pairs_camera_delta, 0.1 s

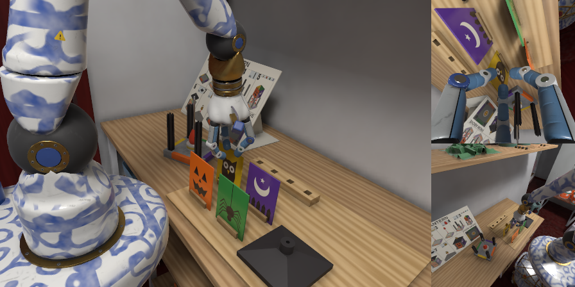R 31 15 691, 5 82 57, -94 -16 30, 24, tips 0 -20 147, 17 10 146, -17 10 147. Base. Camera 496, 5 -89 -46

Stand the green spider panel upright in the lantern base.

position x=+7 y=+31 z=-44 rotation rx=-6.5 ry=-0.2 rz=+5.8 grip=+1 thumb thumb_x=+0 thumb_y=+0 thumb_z=+0 index index_x=+0 index_y=+0 index_z=+0 middle middle_x=+0 middle_y=+0 middle_z=+0 | base forward=+0 left=+0 turn_left=+0.0
